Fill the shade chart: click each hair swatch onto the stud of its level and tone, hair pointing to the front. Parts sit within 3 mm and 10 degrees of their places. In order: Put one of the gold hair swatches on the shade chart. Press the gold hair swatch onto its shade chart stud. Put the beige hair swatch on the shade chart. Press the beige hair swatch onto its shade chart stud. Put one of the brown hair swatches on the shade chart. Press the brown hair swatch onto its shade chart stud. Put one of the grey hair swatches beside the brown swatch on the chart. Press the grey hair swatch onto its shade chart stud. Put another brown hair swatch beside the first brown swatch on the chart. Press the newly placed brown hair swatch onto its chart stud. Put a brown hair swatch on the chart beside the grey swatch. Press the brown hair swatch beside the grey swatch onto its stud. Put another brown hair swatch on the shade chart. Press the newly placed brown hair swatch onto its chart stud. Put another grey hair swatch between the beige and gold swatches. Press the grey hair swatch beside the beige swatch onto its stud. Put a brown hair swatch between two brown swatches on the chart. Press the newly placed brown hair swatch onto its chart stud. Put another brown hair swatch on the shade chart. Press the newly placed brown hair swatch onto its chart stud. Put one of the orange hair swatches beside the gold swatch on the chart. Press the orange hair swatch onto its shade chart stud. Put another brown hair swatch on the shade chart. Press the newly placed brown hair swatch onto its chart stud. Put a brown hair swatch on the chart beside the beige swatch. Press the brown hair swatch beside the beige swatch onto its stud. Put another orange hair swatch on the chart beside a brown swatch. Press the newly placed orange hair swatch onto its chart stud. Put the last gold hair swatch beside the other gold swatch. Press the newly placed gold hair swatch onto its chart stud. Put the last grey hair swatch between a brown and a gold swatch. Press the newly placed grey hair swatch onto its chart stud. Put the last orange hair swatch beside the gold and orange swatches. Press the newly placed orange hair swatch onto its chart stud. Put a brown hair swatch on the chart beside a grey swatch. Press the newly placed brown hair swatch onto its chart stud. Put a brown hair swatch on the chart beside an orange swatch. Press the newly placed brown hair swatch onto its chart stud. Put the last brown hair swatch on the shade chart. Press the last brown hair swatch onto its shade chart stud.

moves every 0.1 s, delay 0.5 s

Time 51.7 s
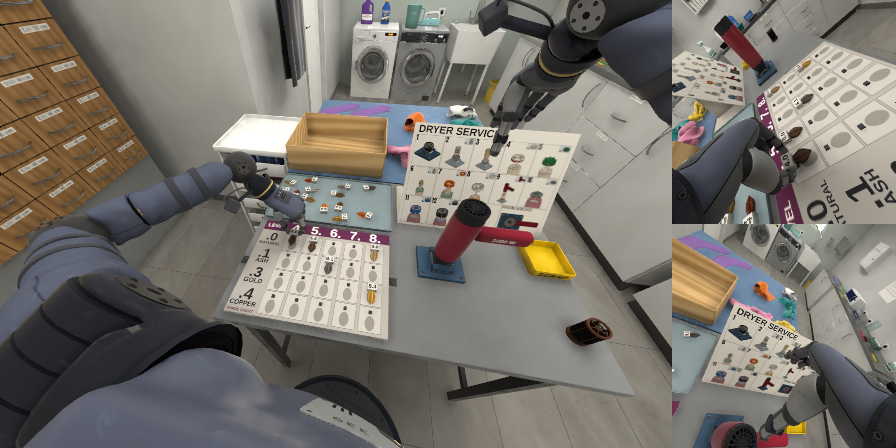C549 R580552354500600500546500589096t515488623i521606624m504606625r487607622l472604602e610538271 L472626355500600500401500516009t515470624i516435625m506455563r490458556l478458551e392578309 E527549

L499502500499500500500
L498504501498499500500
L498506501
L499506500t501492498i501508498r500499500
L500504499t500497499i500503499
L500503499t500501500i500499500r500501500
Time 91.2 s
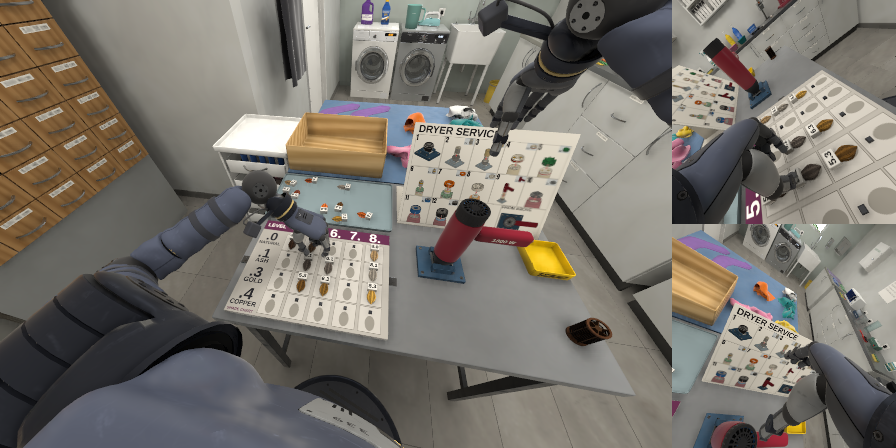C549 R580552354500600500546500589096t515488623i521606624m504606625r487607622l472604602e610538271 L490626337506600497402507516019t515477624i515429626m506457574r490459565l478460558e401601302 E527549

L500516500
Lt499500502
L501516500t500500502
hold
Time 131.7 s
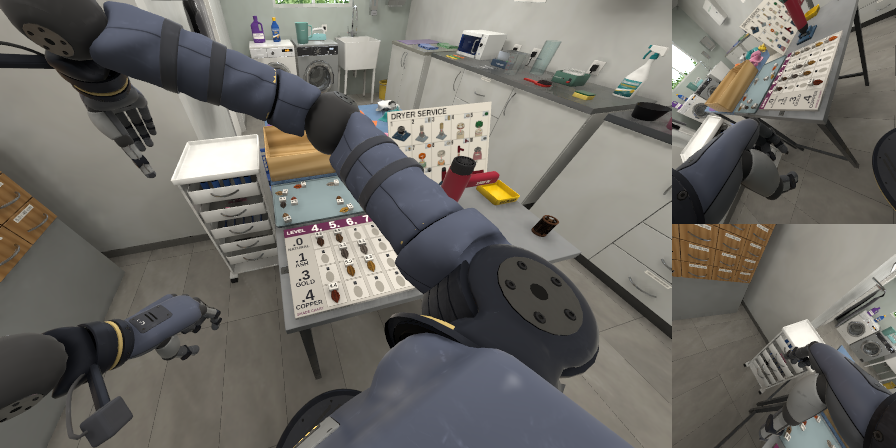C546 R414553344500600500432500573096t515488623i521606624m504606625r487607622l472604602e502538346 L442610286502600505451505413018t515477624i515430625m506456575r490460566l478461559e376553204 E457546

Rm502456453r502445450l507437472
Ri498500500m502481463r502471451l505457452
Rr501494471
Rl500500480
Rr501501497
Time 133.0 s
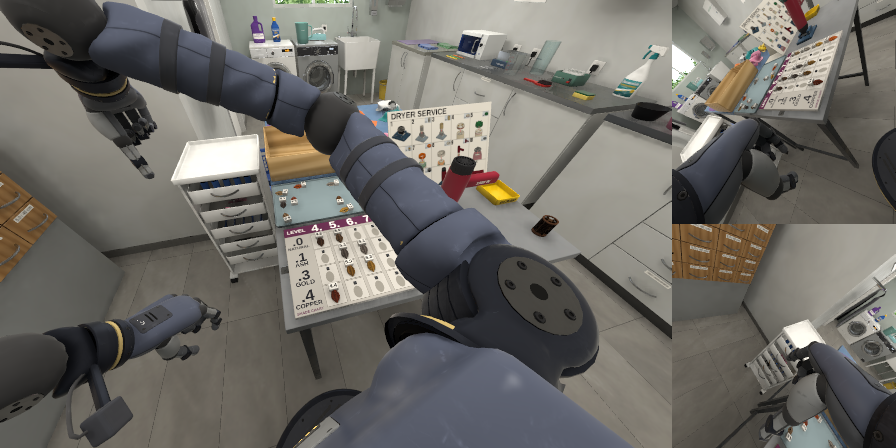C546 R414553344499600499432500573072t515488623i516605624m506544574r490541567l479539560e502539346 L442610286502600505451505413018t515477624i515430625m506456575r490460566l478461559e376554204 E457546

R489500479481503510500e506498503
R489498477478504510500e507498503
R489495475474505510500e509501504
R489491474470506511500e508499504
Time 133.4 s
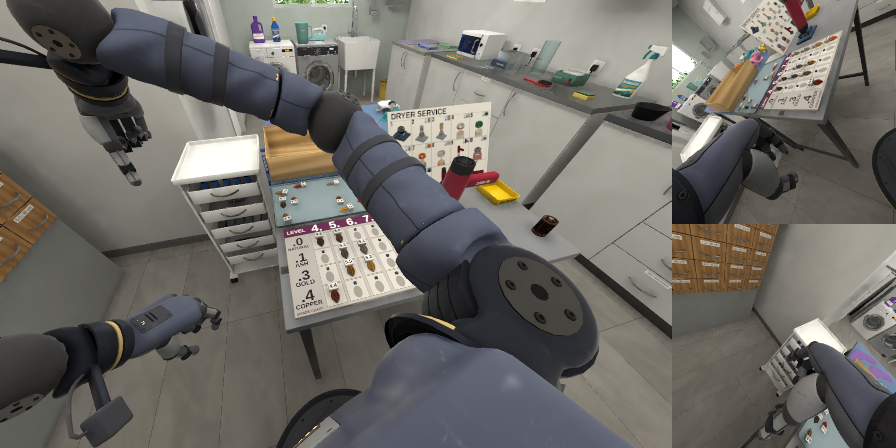C546 R410554339491599485432505573072t515488623i516605624m506544574r490541566l479539560e503538346 L442610286502600505451505413018t515477624i515430625m506456575r490460566l478461559e376554204 E457546

R490487474467508510500e509499504
R491482476463509509500e509499504
R491478479459511508500e512501505
R491474484456513507500e513501505
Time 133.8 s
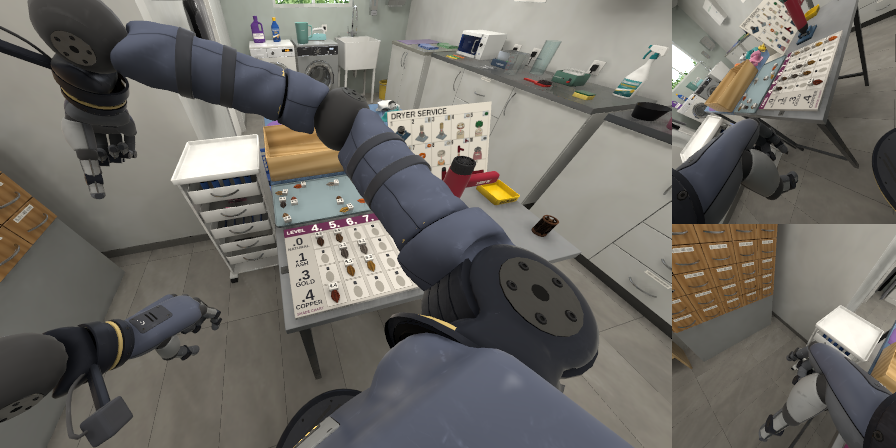C546 R404553328476587458434517573072t515488623i516605624m506544574r490541566l479539560e506538347 L442610286502600505451505413018t515477624i515430625m506456575r490460566l478461559e376554204 E457546

R492469492453514505500e512498504
R493465500449516504500e512498504
R493464509446517502500e513500504
R494465518442517500500e513500504
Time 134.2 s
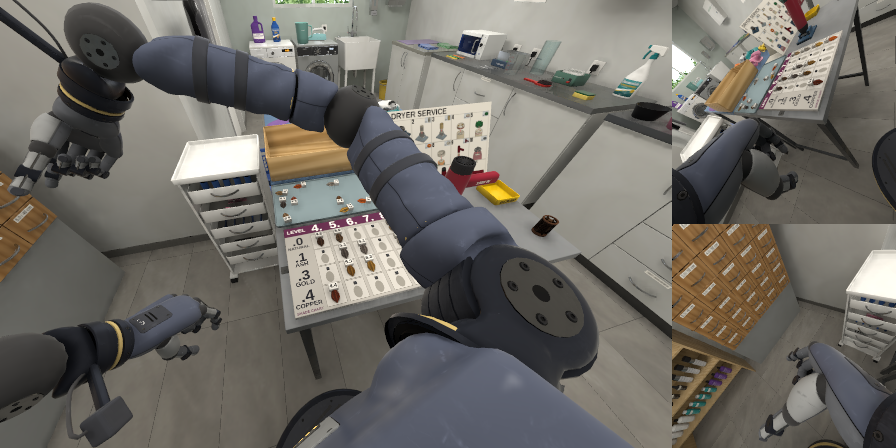C546 R400547317460557428438541567072t515488623i516605624m506544574r490541566l479539560e510537349 L442610286502600505451505413018t515477624i515430625m506456575r490460566l478461559e376554204 E457546

R495468528439518499500e511497503
R496474534437518498500e509496502
R497483538435517497500e509499502
R498491539434515496500 L500500500
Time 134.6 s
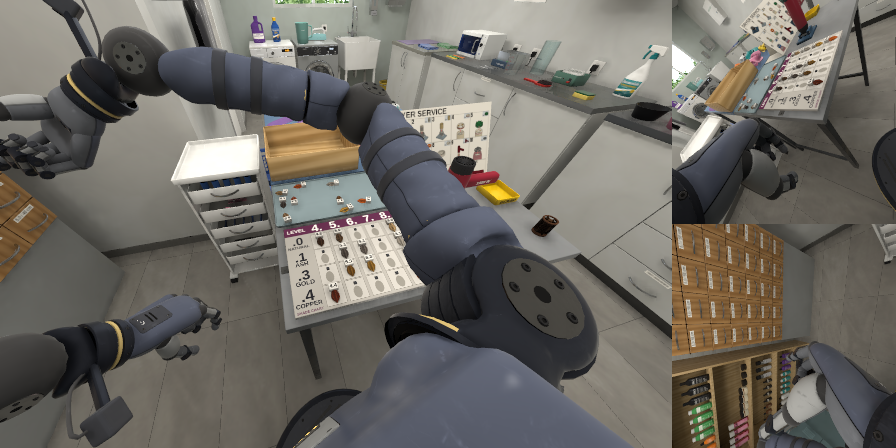C546 R394529313437487424446578531072t515488623i516605624m506544574r490541566l479539560e515537351 L442610286502600505451505413018t515477624i515430625m506456575r490460566l478461559e376553204 E457546

R500501538435514497500
R502510535437514497500
R504518531438514497500
R506525529439516498500e502495499
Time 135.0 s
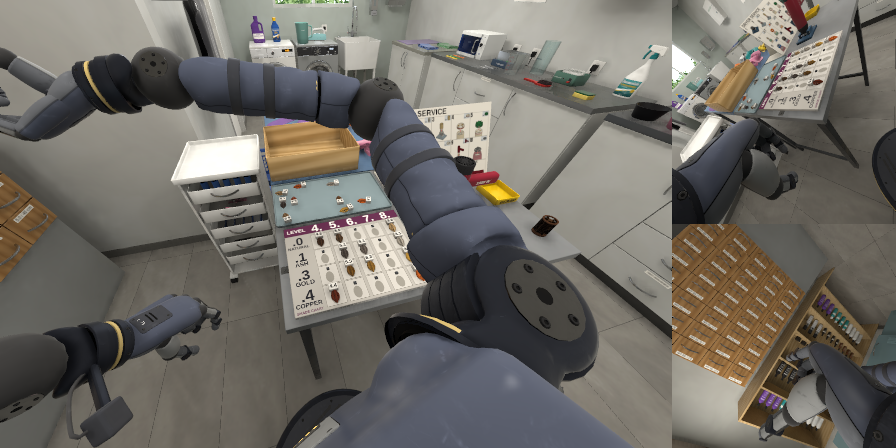C546 R392516325423443472448582476072t515488623i516605624m506544574r490541566l479539560e520535352 L442610286502600505451505413018t515477624i515430625m506456575r490460566l478461559e376554204 E457546

R509532527441517500500e501495499
R513535525443519502500e502495499
R518539525445522503500e503498500
R522541525448525504500e503498500
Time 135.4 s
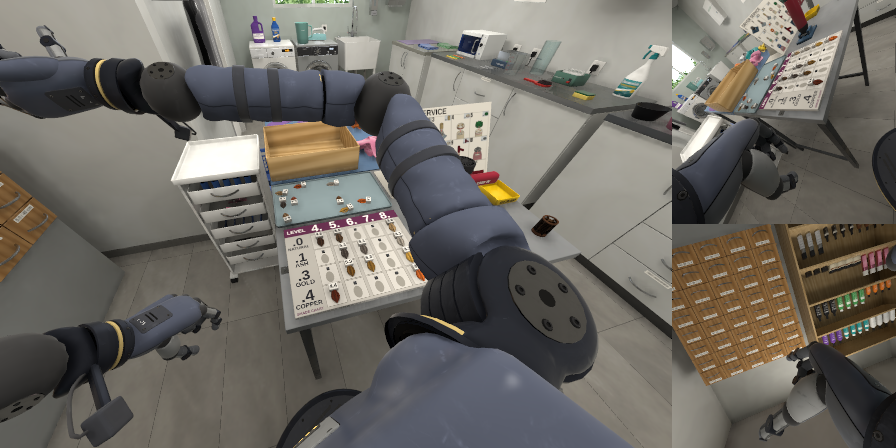C546 R392517347423463551438524425072t515488623i516605624m506544574r490541566l479539560e522533352 L442611286502600505451505413018t515477624i515430625m506456575r490460566l478461559e376554204 E457546

R527543526452528505500e503501501
R531543527455531506500e504504502
R535544527458534507500e505507503
R539543526462536507500e506508503
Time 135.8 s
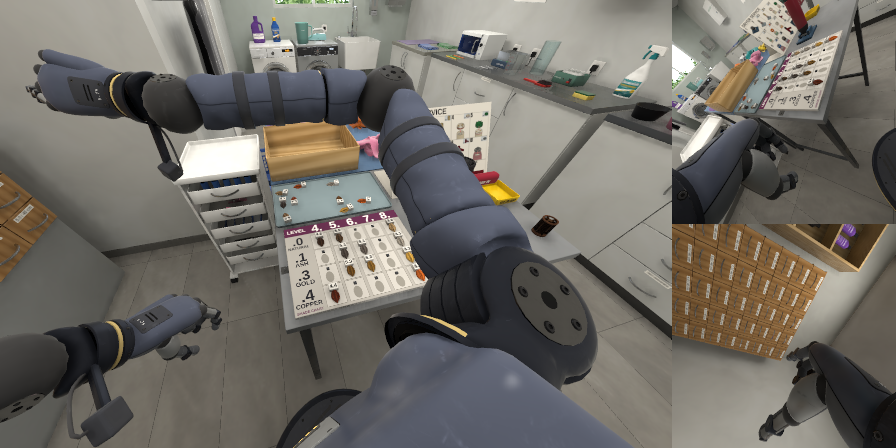C546 R396531359438516577423470444072t515488623i516605624m506544574r490541566l479539560e523531352 L442611286502600505451505413018t515477624i515430625m506456575r490460566l478461559e376554204 E457546

R542541524467537506500e508511504
R545540522471537506500e508513504
R546537519475537505500e509513504
R546534517479537504500e507512503
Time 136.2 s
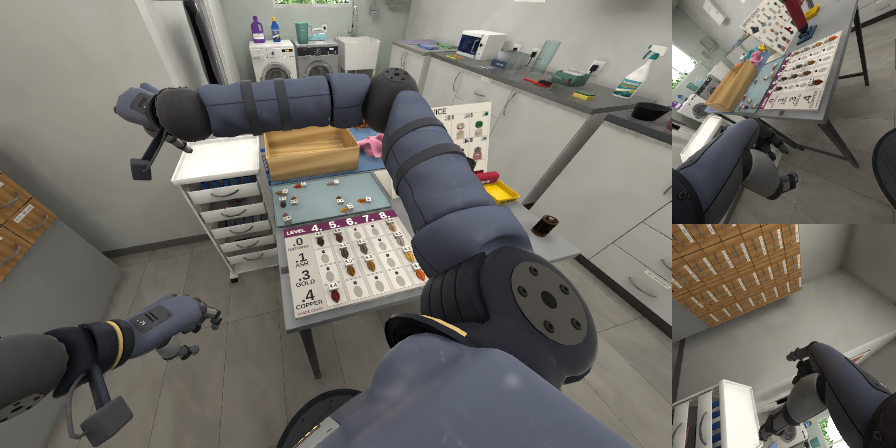C546 R409552370465568565418445514072t515488623i516605624m506544574r490541566l479539560e525532353 L442610286502600505451505413018t515477624i515430625m506456575r490460566l478461559e376554204 E457546

R544530513483535502500
R543528510486533501500
R540523507488530500500
R537520505491527499500
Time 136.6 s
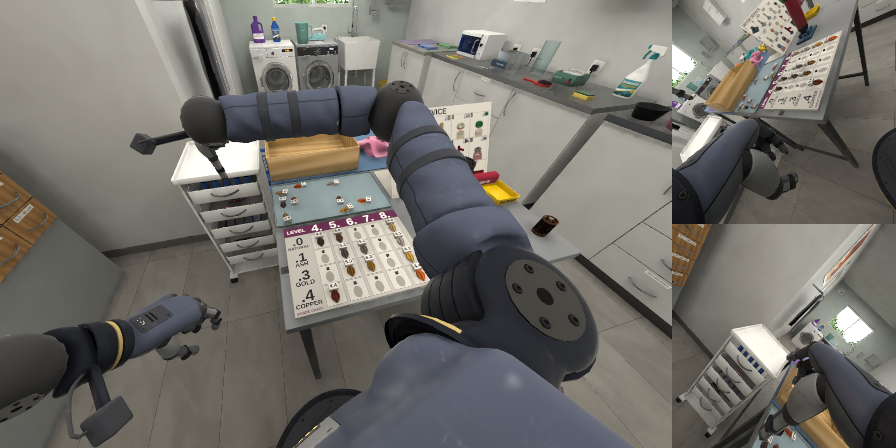C546 R428572379484592535449462578072t515488623i516605624m506544574r490541566l479539560e529537354 L442610286502600505451505413018t515477624i515430625m506456575r490460566l478461559e376554204 E457546

R532517502493524499500
R528513501494521498500
R524510500496517498500
R519508499497513498500
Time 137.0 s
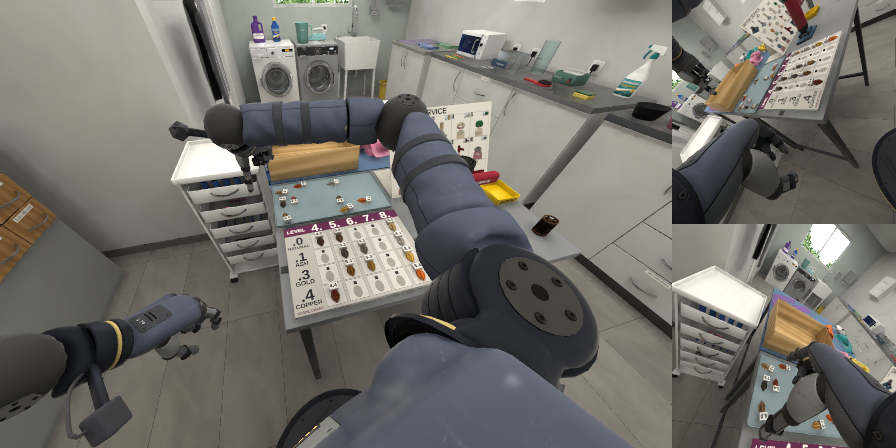C546 R450587384493599512505489599072t515488623i516605624m506544574r490541566l479539560e533542356 L442610286502600505451505413018t515477624i515430625m506456575r490460566l478461559e376553204 E457546

R514506499498510498500
R510503500498507498500
R505501500499503499500
R501500500500501500500
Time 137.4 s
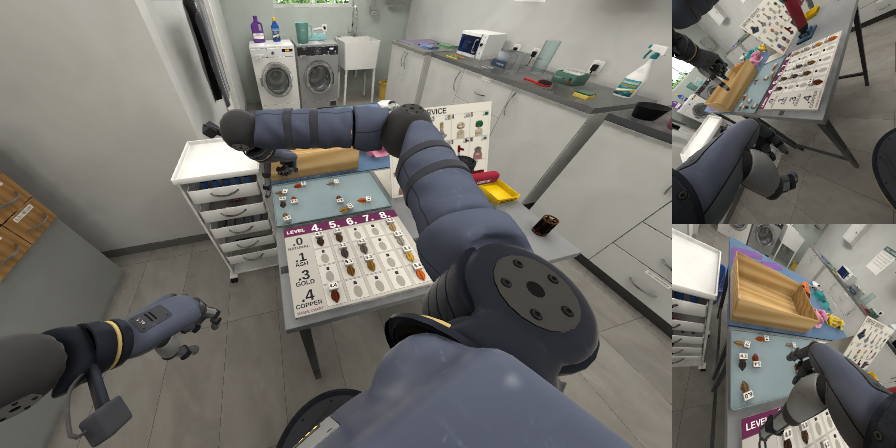C546 R464594384498600503539498592072t515488623i516605624m506544574r490541566l479539560e536546356 L442610286502600505451505413018t515477624i515430625m506456575r490460566l478461559e376553204 E457546

hold
hold
R501501501500501500500t500506502i499494502
R505503503500503500500t500512501i499489501e501496500
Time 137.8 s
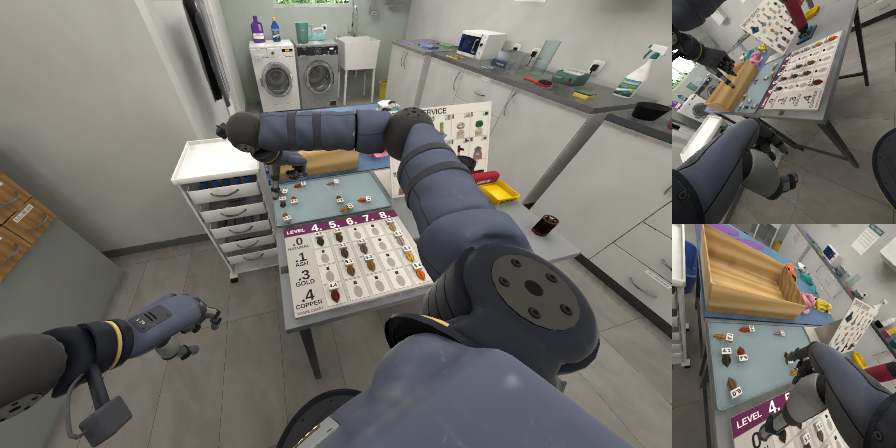C546 R470596384500600500551500586072t515488623i516605624m506544574r490541566l479539560e537548356 L442610286502600505451505413018t515477624i515430625m506456575r490460566l478461559e376553204 E457546

R513509509500508500500i500488501e504495500
R522515516500514500500t500511500i500489500e509499500
R533523523500521500500t500511500i500489500
R541528529500527500500t500513500i500488500
R545531532500530500500t500513500i500488500
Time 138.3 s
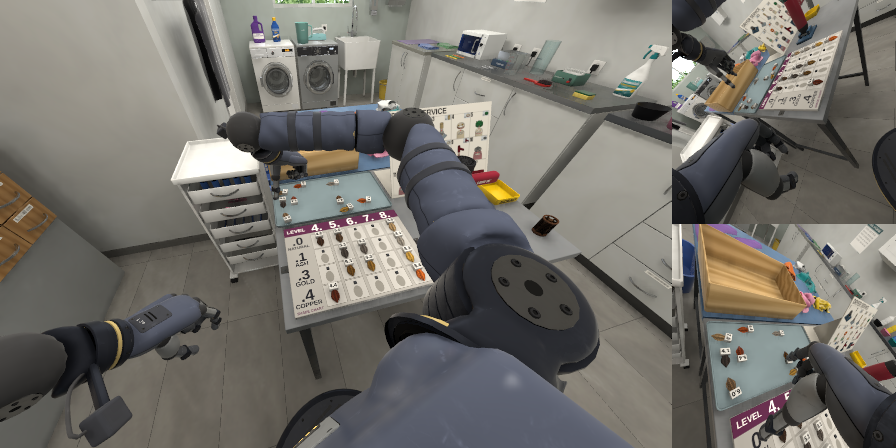C546 R470597384500600500552500586071t515488623i515605624m506544574r490541566l479539560e538548357 L442610286502600505451505413018t515477624i515430625m506456575r490460566l478461559e376553204 E457546

R546531533500530500500t500511500i500489500
R543530530500528500500t500508500i500495500e503513500
R536528525500524500500t500502500i500496500e498510500
R526525517501517499500t500502500
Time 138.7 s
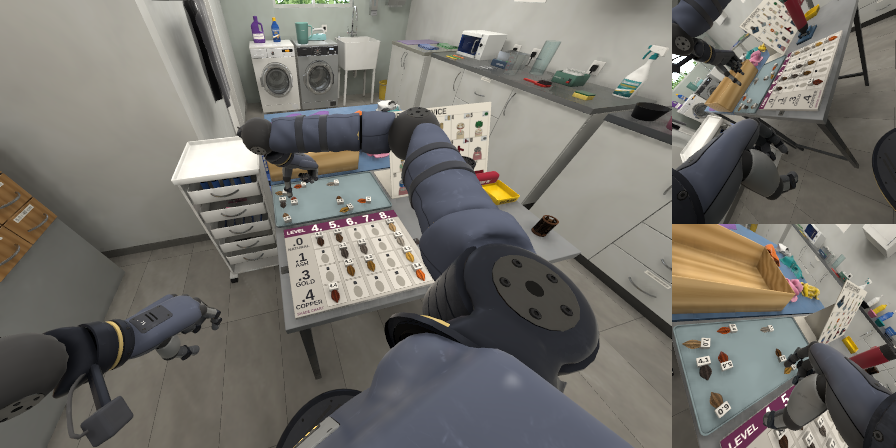C546 R480603391500600500568500573048t515503624i515589625m506544574r490541566l479539560e541549357 L442610286502600505451505413018t515477624i515430625m506456575r490460566l478461559e376554204 E457546

R515522510501510500500t500500499i500496500
R507516505500505500500t500506499i500492499m500500498r500500498l500500498
R502510502t500502500i500498500m500500501r500499500l500500499
R500504500i500502500m500500501
